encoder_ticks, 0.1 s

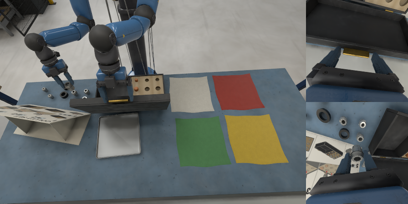R joints 25 5 110 14 -100 -41, 487 -349 182, 32 12 -94, -34 94 0, 40. L joints -25 41 76 -9 -96 21, 678 -30 308, 39 -1 -92, 3 100 0, 94. Torso joints 837. Base. Camera 958 106 788, -46 0 -89, 8 100 -4
2338,2103,3299,2213,906,1581,40,1760,2515,2915,1946,956,2285,94,837,0,0,2048

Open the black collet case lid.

2338,2102,3302,2213,904,1582,0,1757,2514,2935,1945,938,2284,94,837,0,0,2048
